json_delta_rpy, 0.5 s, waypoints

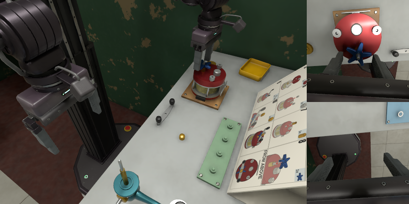R 209 -243 177, 0 0 -100, 0 -100 0, 110. L 330 196 126, 0 0 -100, -16 -99 0, 63. Base. Camera 485 -369 489, -39 60 -70, 86 51 -3

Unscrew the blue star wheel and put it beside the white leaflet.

{"right": {"position": {"x": -0.1, "y": -0.1, "z": 0.0}}, "left": {"position": {"x": 4.9, "y": 5.2, "z": 0.6}, "rotation": {"roll": 0.0, "pitch": 0.0, "yaw": -64.9}}}
